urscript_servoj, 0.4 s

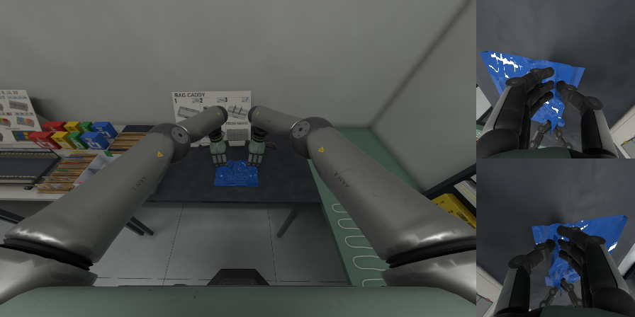R joints 87 -7 -142 30 -54 52 -37, 664 -74 787, -16 13 -98, -99 1 16, 0, tips 0 -9 144, 23 11 147, 0 8 146, -23 10 147. L joints 85 -8 -141 24 -59 54 -44, 663 81 786, -16 -14 -98, 99 -1 -16, 0, tips 0 9 144, 23 -11 147, 0 -8 146, -23 -10 147. Torso joints 706. Base. Head 0 49. Camera 135 0 1429, 66 0 -76, 0 -100 0
servoj([1.5196, -0.1209, -2.4730, 0.5223, -0.9496, 0.9086, -0.6467]) # right
rq_move(255) # right
set_thumb([0.000, -0.009, 0.144]) # right
set_index([0.023, 0.011, 0.147]) # right
set_middle([0.000, 0.008, 0.146]) # right
set_ring([-0.023, 0.010, 0.147]) # right
servoj([1.4762, -0.1426, -2.4633, 0.4113, -1.0316, 0.9386, -0.7643]) # left
rq_move(255) # left
set_thumb([0.000, 0.009, 0.144]) # left
set_index([0.023, -0.011, 0.147]) # left
set_middle([0.000, -0.008, 0.146]) # left
set_ring([-0.023, -0.010, 0.147]) # left
set_torso([0.706])
set_base([0.000, 0.000, 0.0000])
set_head([0.0003, 0.8516])

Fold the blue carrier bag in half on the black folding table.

servoj([1.5150, -0.1284, -2.4900, 0.5033, -0.9371, 0.9219, -0.6422]) # right
set_thumb([0.000, -0.008, 0.144]) # right
set_index([0.023, 0.012, 0.147]) # right
set_middle([0.000, 0.006, 0.145]) # right
set_ring([-0.023, 0.009, 0.147]) # right
servoj([1.4688, -0.1573, -2.5212, 0.3844, -0.9808, 0.9866, -0.7257]) # left
set_thumb([0.000, 0.008, 0.144]) # left
set_middle([0.000, -0.006, 0.145]) # left
